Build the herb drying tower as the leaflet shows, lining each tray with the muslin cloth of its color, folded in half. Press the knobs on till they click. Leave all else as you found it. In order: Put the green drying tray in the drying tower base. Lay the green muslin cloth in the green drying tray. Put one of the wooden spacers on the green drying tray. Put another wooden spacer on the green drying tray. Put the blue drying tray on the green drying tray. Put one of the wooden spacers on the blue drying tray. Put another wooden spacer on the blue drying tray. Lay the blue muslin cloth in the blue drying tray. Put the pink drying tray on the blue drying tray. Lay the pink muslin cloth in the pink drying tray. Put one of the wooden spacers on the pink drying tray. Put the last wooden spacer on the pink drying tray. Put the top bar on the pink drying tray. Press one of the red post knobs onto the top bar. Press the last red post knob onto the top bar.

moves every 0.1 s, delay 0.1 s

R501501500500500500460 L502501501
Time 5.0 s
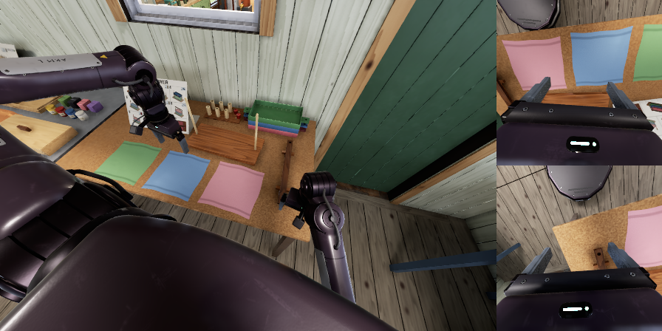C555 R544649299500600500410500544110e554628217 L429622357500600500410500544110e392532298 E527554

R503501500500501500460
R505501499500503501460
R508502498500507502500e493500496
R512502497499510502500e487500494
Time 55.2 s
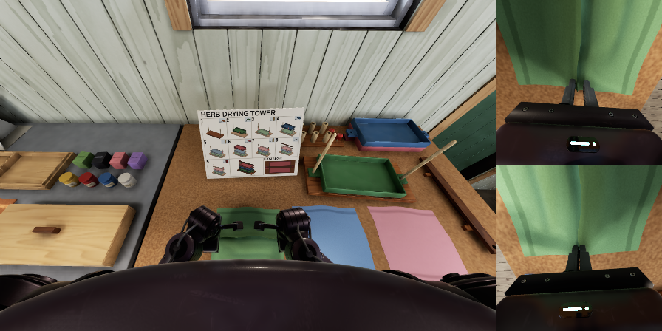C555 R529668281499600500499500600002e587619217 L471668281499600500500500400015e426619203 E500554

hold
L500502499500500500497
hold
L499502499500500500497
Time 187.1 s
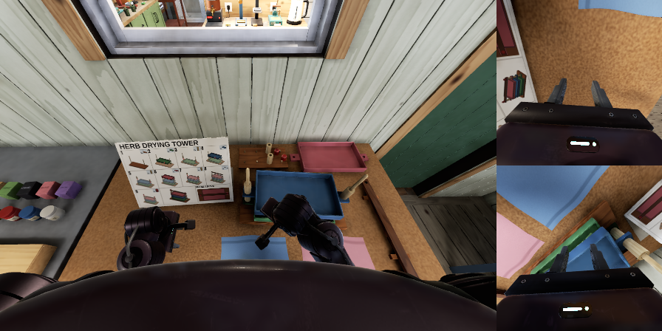C555 R522644293497597525424481562042e574622212 L439659281500600506501506400048e446612188 E500554

R504507492496514501500 L515498499
R505507493496514501500 L518498499
R505506493496514501500e497500495 L519498499499500500500
R504506493496514501500e496500495 L519498499
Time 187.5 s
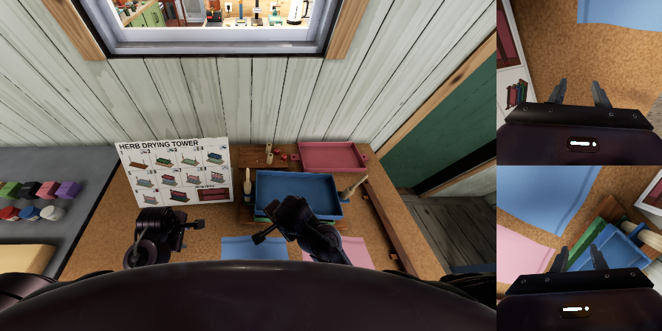C555 R524647290500598519440485578042e575622211 L446658281500600504501504400048e438612189 E500554

R504506492496514501500e498499496 L519498499
R505506492496514501500e500498495 L519498499499500499500
R505506492496514502500e499498495 L520498499
R504506492496514502500e499498495 L520498499499500500500
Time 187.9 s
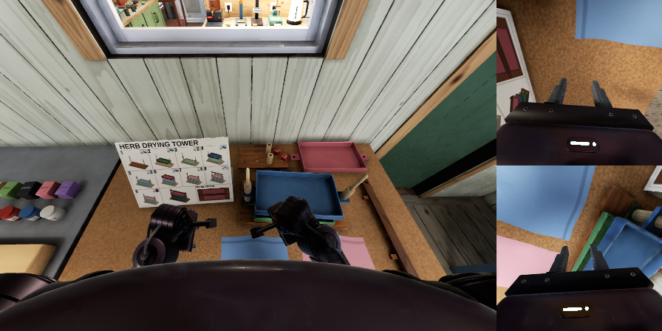C555 R526650287501599513459489590042e574621209 L454657281500600503501503400048e431614192 E500554

R504506492496513501500e498498495 L519498498
R504506493496513501500 L519498499499500500500
R504506493496514501500 L519498500499500499500
R504506492496514501500 L518498499499500499500
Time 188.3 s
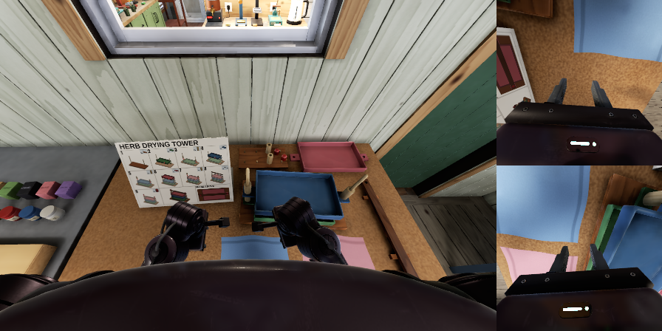C555 R528653284501600506479494598042e573620206 L463656281499600501501501400048e426616198 E500554

R504505493497512501500 L517498498
R503504494497510501500 L514498499499500500500
R502503496498507501500 L510498499
R501502497499504500500 L506499499
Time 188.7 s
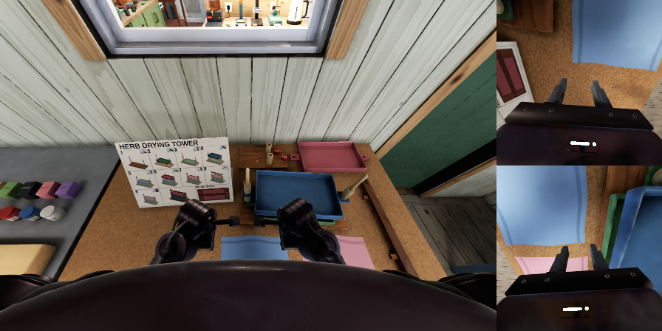C555 R529655281500600501497499600042e572620204 L470656281500600500501500400048e425619204 E500554

L503499499
R500500499500501500500
hold
L500500499
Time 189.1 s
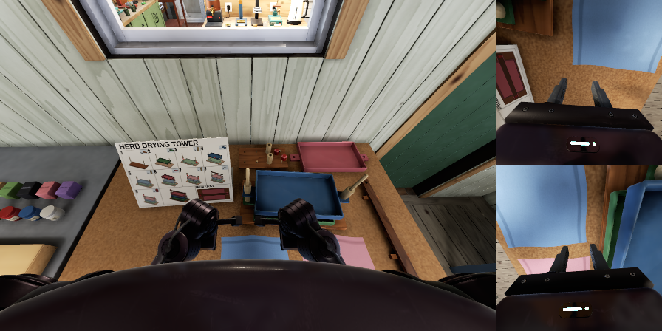C555 R530656281500600500500500600042e572619203 L471656280500600500501500400048e425620205 E500554

B499500500
B491498500
B476496499
B461494498
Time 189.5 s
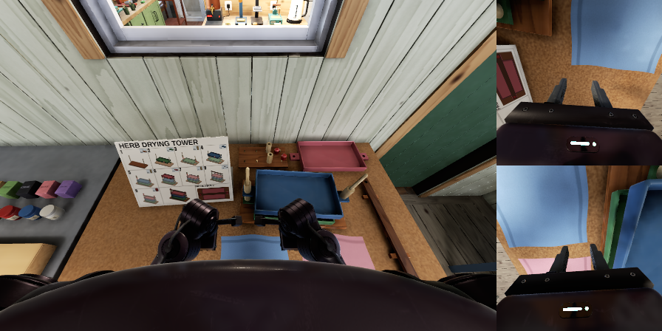C556 R530656280500600499500501600042e572619202 L471656279500600499501499400048e425619204 E500554

B452492498
R501498494 B452492498
B459493499
B472495499
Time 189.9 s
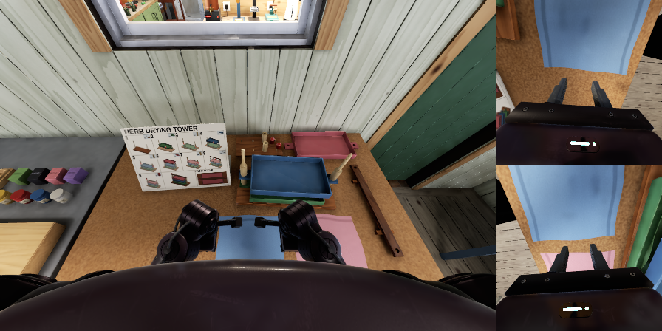C555 R529655281500600501499499600042e572619207 L471655281500600501501501400048e424619209 E500554

B489498500
hold
hold
hold
